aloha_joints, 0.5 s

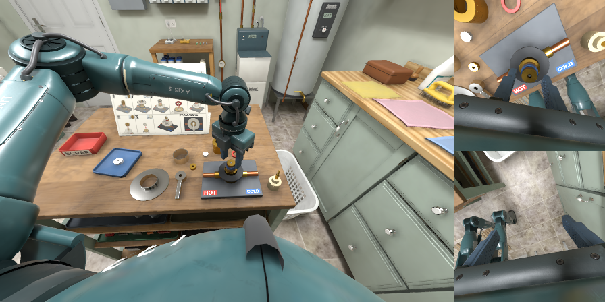R joints 28 103 -7 114 -70 104 -158, 311 -439 256, 0 0 -100, 0 -100 0, 110. L joints 104 23 -106 103 -79 78 44, 420 53 110, -1 1 -100, -54 -84 0, 45. Torso joints 340. Base. Head 10 46. Camera 109 14 470, 69 12 -72, 17 -99 0
[1.808, 0.403, -1.841, 1.793, -1.386, 1.365, 0.774, 0.41, 0.481, 1.802, -0.126, 1.989, -1.226, 1.811, -2.752, 1.00, 0.340, 0.000, 0.000, 0.000, 0.169, 0.798]

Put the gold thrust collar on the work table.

[1.796, 0.403, -1.849, 1.794, -1.402, 1.352, 0.769, 0.04, 0.482, 1.803, -0.126, 1.989, -1.225, 1.811, -2.752, 1.00, 0.340, 0.000, 0.000, 0.000, 0.169, 0.798]
